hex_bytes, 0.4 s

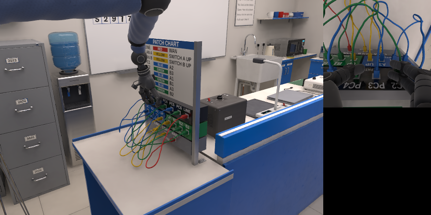R -53 417 1210, 22 96 20, -55 -4 83, 59, tips 0 -42 163, 15 41 169, -15 40 169. Base. Camera 1464, -1 34 94, 100 2 0

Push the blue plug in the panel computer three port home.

A4473164280981F7F595E80081A8218008008008007E2801800800800
